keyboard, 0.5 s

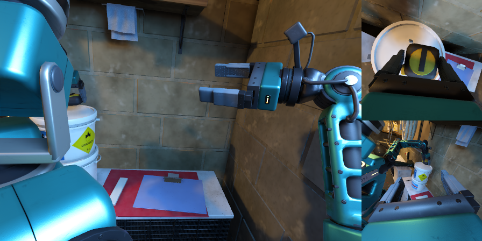R 73 36 386, -89 7 45, 38 -42 82, 94. L -438 194 743, -8 87 48, 98 -3 21, 85. Camera 621, 3 32 95, 100 -9 0

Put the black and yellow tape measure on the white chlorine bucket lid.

L> a22 f24 w12 i1 q4 j2 x17
